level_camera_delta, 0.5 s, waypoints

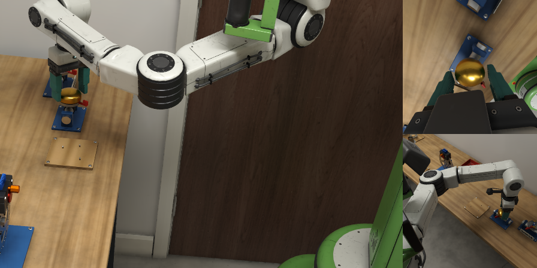R -226 852 1422, 0 100 0, 75 0 66, 66. Camera 936, 7 55 83, 99 -12 0

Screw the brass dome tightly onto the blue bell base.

R500500500500376500499
